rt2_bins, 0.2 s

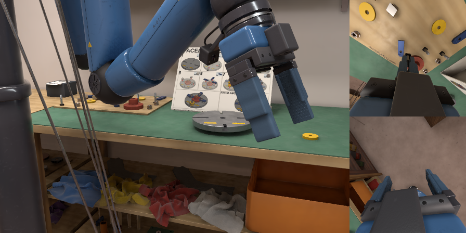R 197 -575 224, 14 -43 -89, -95 -31 0, 94. L 360 530 127, 2 2 -100, 95 -31 1, 8. Base. Camera -117 -852 337, 46 85 -26, 88 -48 -1

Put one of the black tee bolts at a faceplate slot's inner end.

0 128 128 128 128 128 128 0 153 92 128 130 127 85 254 128 128 128
